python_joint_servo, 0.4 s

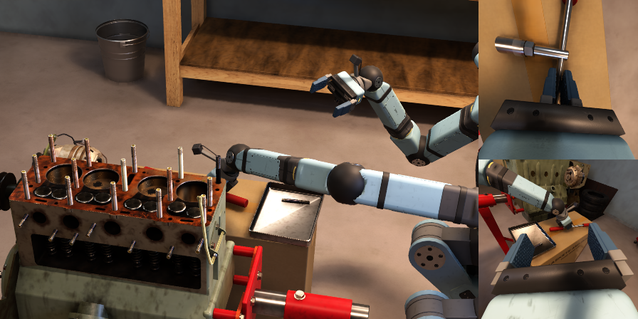R joints 31 24 -10 126 -121 60 -24, 571 -179 915, 66 75 -7, 72 -61 33, 94. L joints 95 1 -122 46 -85 38 34, 876 14 691, 58 -18 -79, -31 -95 -1, 12. Torso joints 9. Camera 440 1823 2032, 16 -82 -56, -98 -20 2
right.servo_j([0.545, 0.424, -0.182, 2.204, -2.118, 1.039, -0.425])
right.gripper.move(0.094)
left.servo_j([1.655, 0.015, -2.128, 0.807, -1.489, 0.662, 0.602])
left.gripper.move(0.012)
torso.move(0.009)

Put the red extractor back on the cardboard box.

right.servo_j([0.553, 0.423, -0.182, 2.205, -2.118, 1.045, -0.419])
left.servo_j([1.633, -0.109, -2.184, 0.650, -1.604, 0.734, 0.931])
left.gripper.move(0.000)
torso.move(0.006)
